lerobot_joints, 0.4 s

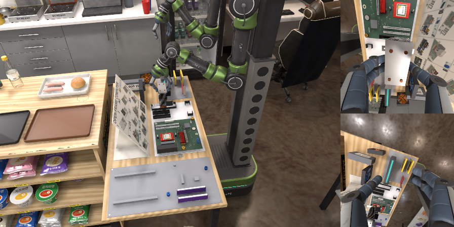R joints 27 -2 142 32 -109 148, 391 -317 344, 0 0 -100, -91 -41 0, 65, tips 0 -42 145, 12 40 146, -12 40 146. L joints -18 -7 126 -12 -81 -163, 441 124 235, -2 0 -100, 100 1 -2, 38, tips 0 27 144, 12 -28 146, -12 -28 146. Torso joints 767. Base. Camera 488 1295 1068, -6 -75 -65, -99 11 -4
{"right_j1.pos": 26.9, "right_j2.pos": -1.9, "right_j3.pos": 141.9, "right_j4.pos": 31.9, "right_j5.pos": -109.0, "right_j6.pos": 148.1, "right_grip.pos": 52, "right_thumb_x.pos": 0.0, "right_thumb_y.pos": -41.9, "right_thumb_z.pos": 145.4, "right_index_x.pos": 11.5, "right_index_y.pos": 40.4, "right_index_z.pos": 146.5, "right_middle_x.pos": -11.5, "right_middle_y.pos": 40.4, "right_middle_z.pos": 146.5, "left_j1.pos": -18.3, "left_j2.pos": -7.5, "left_j3.pos": 126.0, "left_j4.pos": -11.9, "left_j5.pos": -81.2, "left_j6.pos": -163.0, "left_grip.pos": 30, "left_thumb_x.pos": 0.0, "left_thumb_y.pos": 26.9, "left_thumb_z.pos": 144.1, "left_index_x.pos": 11.5, "left_index_y.pos": -27.7, "left_index_z.pos": 146.2, "left_middle_x.pos": -11.5, "left_middle_y.pos": -27.8, "left_middle_z.pos": 146.3, "t1.pos": 767.4, "forward.pos": 0.0, "left.pos": 0.0, "turn_left.pos": 0.0}

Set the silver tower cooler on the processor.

{"right_j1.pos": 26.0, "right_j2.pos": -2.0, "right_j3.pos": 142.4, "right_j4.pos": 31.3, "right_j5.pos": -109.0, "right_j6.pos": 148.6, "right_grip.pos": 52, "right_thumb_x.pos": 0.0, "right_thumb_y.pos": -42.4, "right_thumb_z.pos": 145.1, "right_index_x.pos": 11.5, "right_index_y.pos": 40.7, "right_index_z.pos": 146.5, "right_middle_x.pos": -11.5, "right_middle_y.pos": 40.7, "right_middle_z.pos": 146.5, "left_j1.pos": -17.6, "left_j2.pos": -7.6, "left_j3.pos": 126.4, "left_j4.pos": -11.3, "left_j5.pos": -81.2, "left_j6.pos": -163.6, "left_grip.pos": 18, "left_thumb_x.pos": 0.0, "left_thumb_y.pos": -0.2, "left_thumb_z.pos": 134.0, "left_index_x.pos": 11.5, "left_index_y.pos": -3.3, "left_index_z.pos": 138.1, "left_middle_x.pos": -11.5, "left_middle_y.pos": -3.3, "left_middle_z.pos": 138.3, "t1.pos": 767.4, "forward.pos": 0.0, "left.pos": 13.1, "turn_left.pos": 0.0}
